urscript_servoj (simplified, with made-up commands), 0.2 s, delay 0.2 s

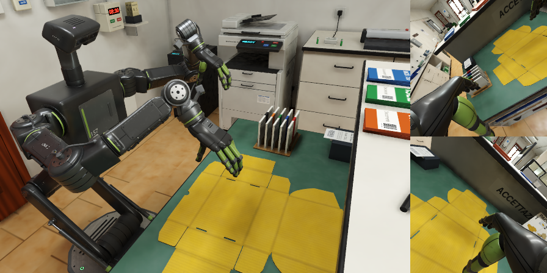R joints 94 23 -68 81 -121 93 -128, 599 -93 988, 0 0 -100, 100 0 0, 96, tips 15 -12 123, 21 106 124, 4 106 125, -13 107 122, -28 104 102. L joints 81 57 -32 118 76 -115 45, 416 288 1050, 0 0 -100, -100 0 0, 96, tips 15 12 123, 21 -106 124, 4 -106 125, -13 -107 122, -28 -104 102. Torso joints 280. Base. Camera 855 -675 1460, -38 76 -52, 91 42 -5
right: servoj([1.6364, 0.4003, -1.1815, 1.4208, -2.1152, 1.6147, -2.2392])
right: rq_move(0)
right: set_thumb([0.015, -0.012, 0.123])
right: set_index([0.021, 0.106, 0.124])
right: set_middle([0.004, 0.106, 0.125])
right: set_ring([-0.013, 0.107, 0.122])
right: set_little([-0.028, 0.104, 0.102])
left: servoj([1.4198, 1.0000, -0.5520, 2.0520, 1.3335, -2.0113, 0.7878])
left: rq_move(0)
left: set_thumb([0.015, 0.012, 0.123])
left: set_index([0.021, -0.106, 0.124])
left: set_middle([0.004, -0.106, 0.125])
left: set_ring([-0.013, -0.107, 0.122])
left: set_little([-0.028, -0.104, 0.102])
set_torso([0.280])
set_base([0.000, 0.000, 0.0000])

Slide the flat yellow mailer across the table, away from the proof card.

right: servoj([1.6370, 0.3988, -1.1819, 1.4212, -2.1156, 1.6157, -2.2381])
left: servoj([1.4184, 1.0023, -0.5504, 2.0523, 1.3348, -2.0101, 0.7869])
set_base([0.009, -0.053, 0.0110])
